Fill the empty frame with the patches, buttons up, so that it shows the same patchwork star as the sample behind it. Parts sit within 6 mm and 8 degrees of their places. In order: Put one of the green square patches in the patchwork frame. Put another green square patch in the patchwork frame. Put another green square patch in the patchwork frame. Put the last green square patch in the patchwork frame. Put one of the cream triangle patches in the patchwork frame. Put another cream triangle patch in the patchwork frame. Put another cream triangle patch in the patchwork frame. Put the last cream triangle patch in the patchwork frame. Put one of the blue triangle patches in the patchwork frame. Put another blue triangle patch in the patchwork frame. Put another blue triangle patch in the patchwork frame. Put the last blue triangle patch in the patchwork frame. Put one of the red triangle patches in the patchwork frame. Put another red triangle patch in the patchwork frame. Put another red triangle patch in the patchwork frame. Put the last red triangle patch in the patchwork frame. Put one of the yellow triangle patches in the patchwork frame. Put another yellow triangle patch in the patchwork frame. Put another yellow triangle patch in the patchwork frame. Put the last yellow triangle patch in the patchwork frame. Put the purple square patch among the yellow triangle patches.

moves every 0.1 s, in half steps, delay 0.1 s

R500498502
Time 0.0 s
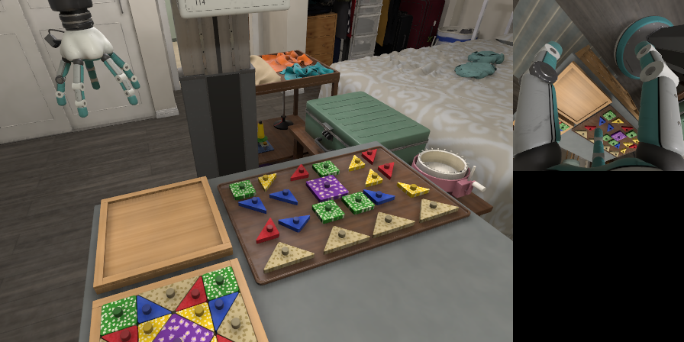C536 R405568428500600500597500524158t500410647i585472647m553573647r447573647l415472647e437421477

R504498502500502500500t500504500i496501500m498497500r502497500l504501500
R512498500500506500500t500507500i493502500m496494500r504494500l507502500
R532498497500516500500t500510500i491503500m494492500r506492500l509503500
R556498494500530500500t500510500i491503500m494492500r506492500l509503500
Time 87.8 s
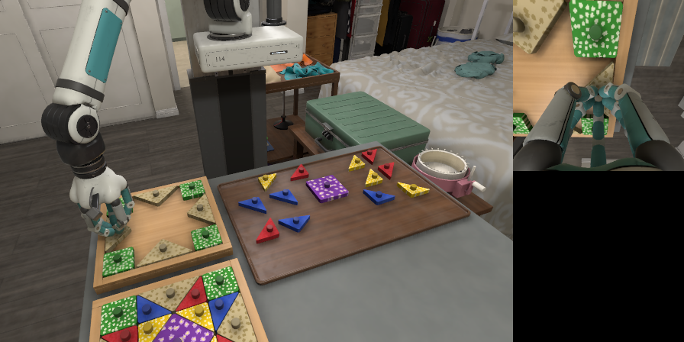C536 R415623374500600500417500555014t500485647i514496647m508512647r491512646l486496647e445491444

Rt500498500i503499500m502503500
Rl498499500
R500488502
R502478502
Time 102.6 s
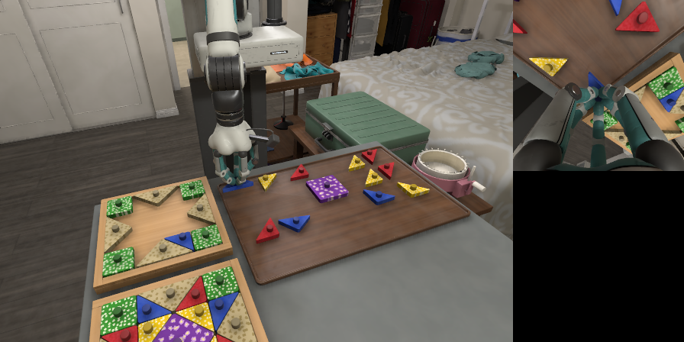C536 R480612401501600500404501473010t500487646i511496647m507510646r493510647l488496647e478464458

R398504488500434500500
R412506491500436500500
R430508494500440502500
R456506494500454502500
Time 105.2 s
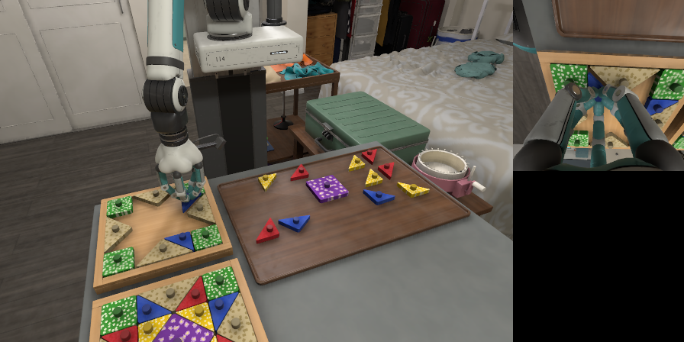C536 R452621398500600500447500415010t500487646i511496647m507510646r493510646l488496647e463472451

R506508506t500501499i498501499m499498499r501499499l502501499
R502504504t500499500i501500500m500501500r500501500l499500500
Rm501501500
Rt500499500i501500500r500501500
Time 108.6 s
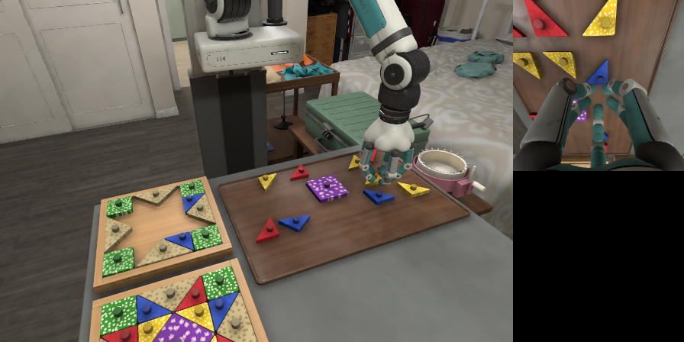C536 R570613401500600500442500419026t500479646i520493646m512517647r488517646l480494647e523481460

R500498500
hold
R498498502
hold
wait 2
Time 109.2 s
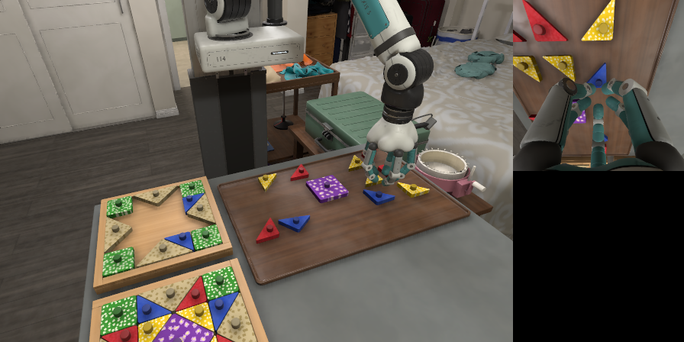C536 R571613401500600500442500419026t500479646i520493646m512517647r488517646l480494647e523481460

R496496502
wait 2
R498498500
hold
R498506502
R500520502
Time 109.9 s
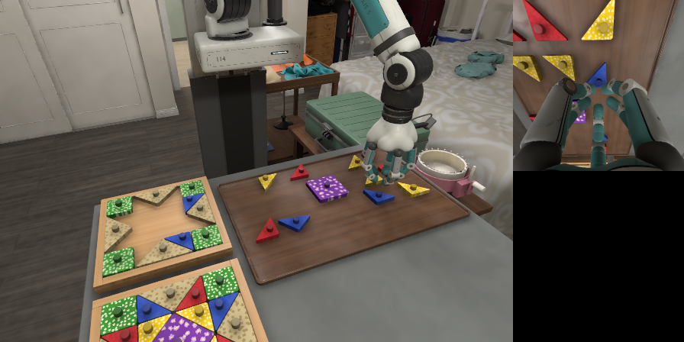C536 R571613401500600500442500419026t500479646i520493646m512517647r488517646l480494647e523481459

R500532500
R500540500
R498540502500500500500
R498532502
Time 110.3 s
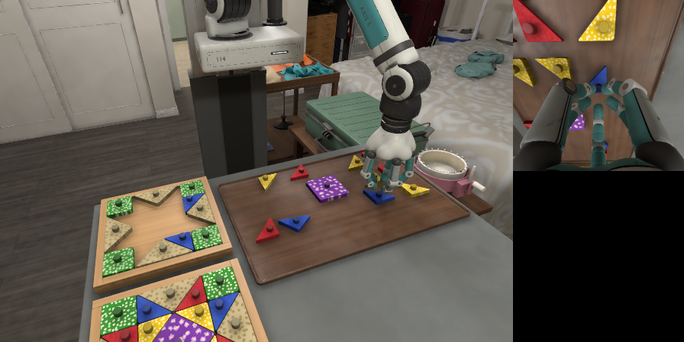C536 R571620401500600500442500419026t500479646i520493646m512517647r488517646l480494647e525486457

R498520502t500502500i497501500m498497500r502498500l503501500
R498510502t500504500i496501500m497496500r503496500l505501500
R498504502i496501500m497496500l505502500
Rt500504501i495501500m497496500r503496500l505502500
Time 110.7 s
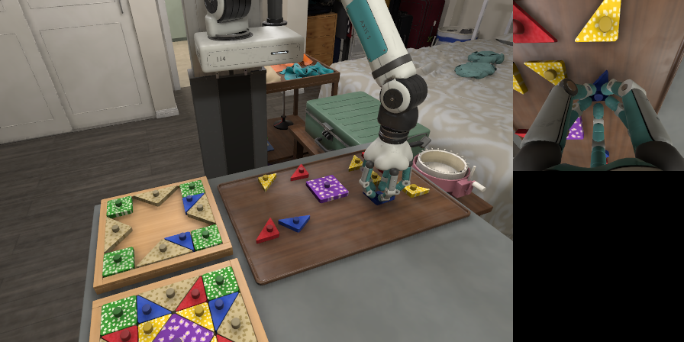C536 R571626401500600500442500419020t500482646i518494646m510515647r489515647l483494647e526489456

Rt500504501i496501500m497496500r503496500l505502500
Rt500504500i495502500m497496500r503496500l505502500
Rt500506500i495502500m497495500r503496500l506502500
Rt500501499i499501499m499498499r501499499l502501499
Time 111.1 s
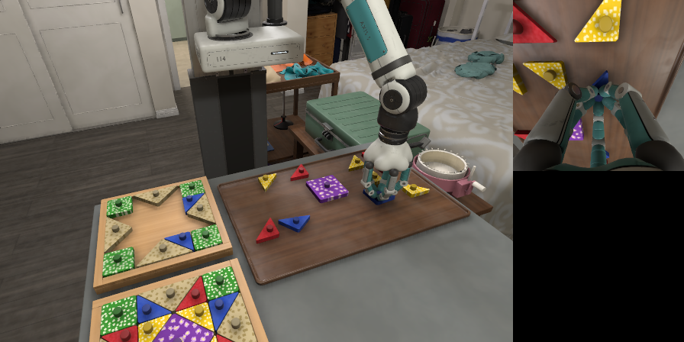C536 R571626401500600500442500419012t500486647i514495647m508511648r492511647l487496648e526489456

Rt500504497i495502496m496494495r504495496l507502495
R498492502t500506495i492503494m494492493r505492494l510503493
R498476500t500506497m494492495r505493496l509503495
R496460502i493502496r504494496
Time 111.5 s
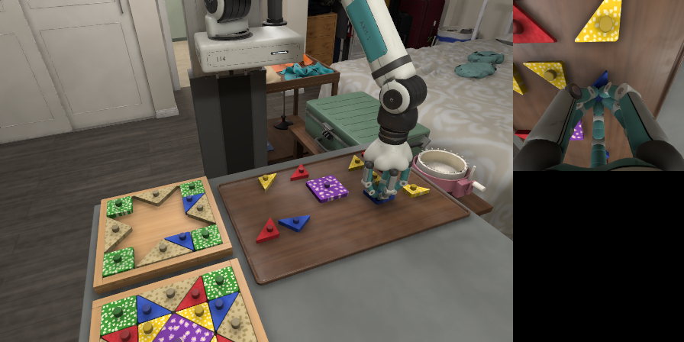C536 R571625401500600500442500419010t500487646i513496646m508510647r493510646l488496647e526489456

R492446502m495493496
R478444501
R452454498500502500500
R422470497
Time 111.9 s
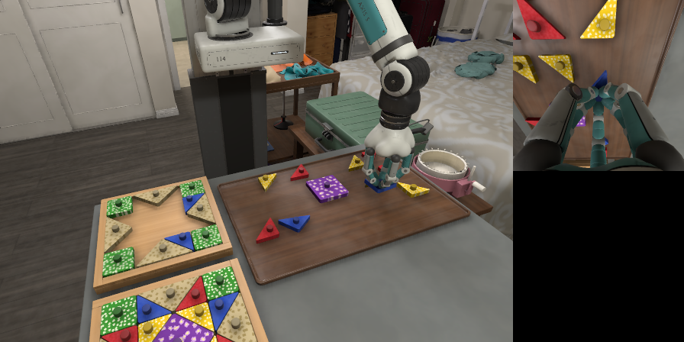C536 R568614401500600500442500419009t500487647i513496646m508510647r493510646l489496647e521479459

R394486496
R376496498
R368498497
R366498497500502500500
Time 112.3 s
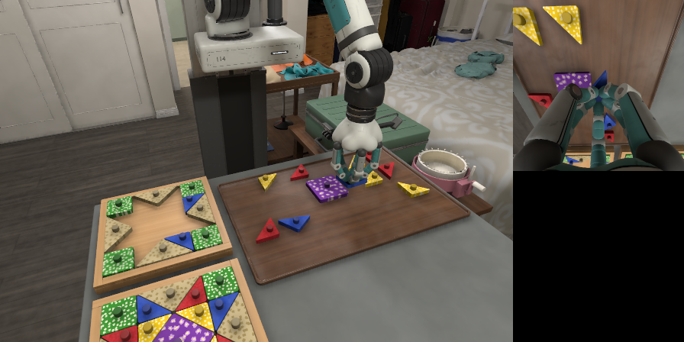C536 R548612400500600500441500419009t500487647i513496646m507510647r493510646l489497647e512473459

R366498497
R368498499
R368498497
R366498497500502502500
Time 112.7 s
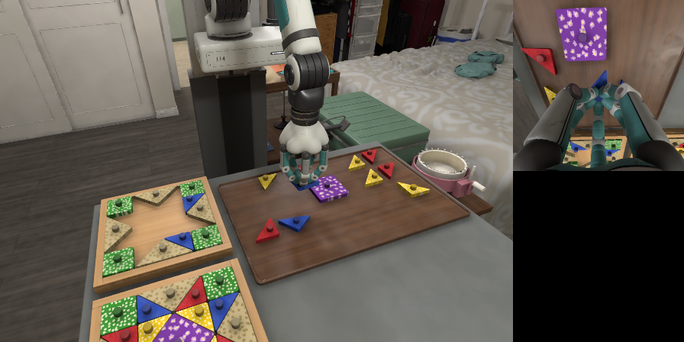C536 R519612399501600500440501420009t500487647i513496646m507510647r493510646l489497647e497467457

R366498497
R368498497
R368498497
R366498497500502502500
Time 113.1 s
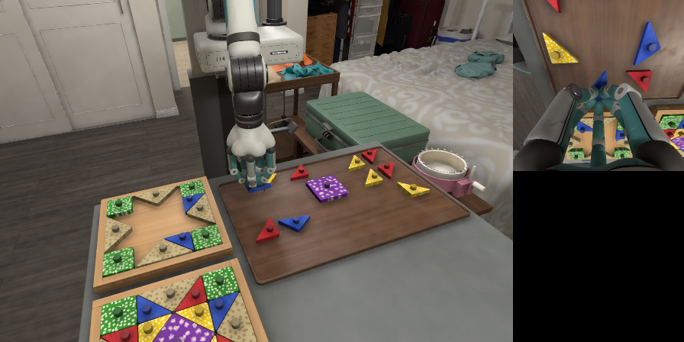C536 R486612398501600500440500420009t500487647i513496646m507510647r493510646l489497647e479465456

R366500497
R368500497
R368498497i493502497m494494495l508502495
R368500497500502502500
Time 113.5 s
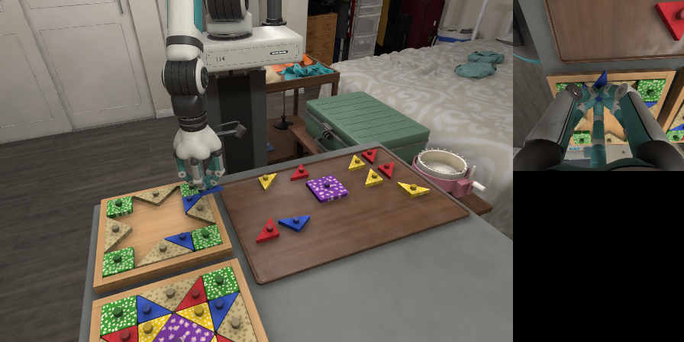C536 R457612397501600500439500421009t500487647i513496646m507510647r493510646l489497647e464466456

R370504497
R382508498
R400512499
R430512500
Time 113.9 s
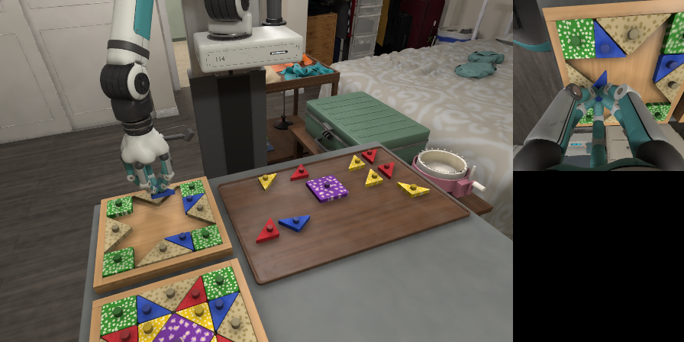C536 R432613397501600500438500421009t500487647i513496646m507510646r493510646l489496647e453470456

R462510501
R486504502
R498500502500502500500
R500498500
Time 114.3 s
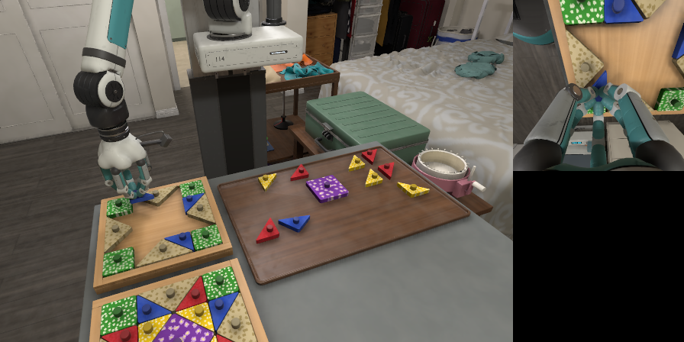C536 R422615396500600500438500421009t500487647i513496646m507510646r493510646l489496647e448473455

hold
hold
hold
R502498502
R504498502
